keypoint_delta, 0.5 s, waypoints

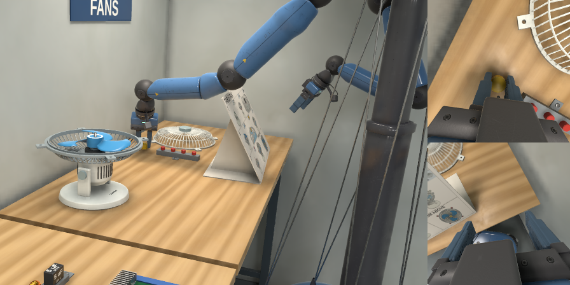R 374 350 1870, -48 83 29, 51 0 86, 94. L -221 498 1678, -3 95 31, 100 0 9, 27. Base. Camera 1376, 2 27 96, 100 -8 0

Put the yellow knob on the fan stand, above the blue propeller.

R501500500 L448419414472505486508509454 B500500500
